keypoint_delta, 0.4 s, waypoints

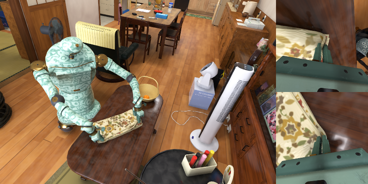R -180 1098 776, 44 89 15, 21 6 -97, 5. L 100 1093 977, 12 97 -19, 51 -22 -83, 7. Camera 1598, 5 62 78, 100 -9 0

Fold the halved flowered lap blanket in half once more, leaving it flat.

R501488500500500495498500505 L501486500498502504502500496
